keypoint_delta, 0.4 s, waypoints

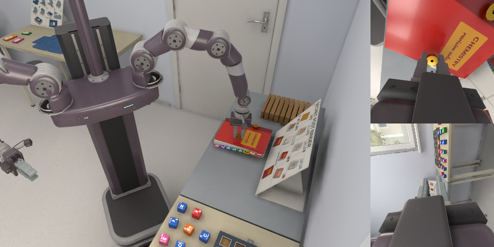R -607 796 642, 84 19 -51, -22 98 0, 17. L 217 939 969, -1 100 0, 98 1 -19, 24. Base. Camera 1016, -3 66 75, 100 5 0

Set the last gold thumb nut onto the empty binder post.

R500500500500500500500500500 L511493578492500524515501477 B500500500
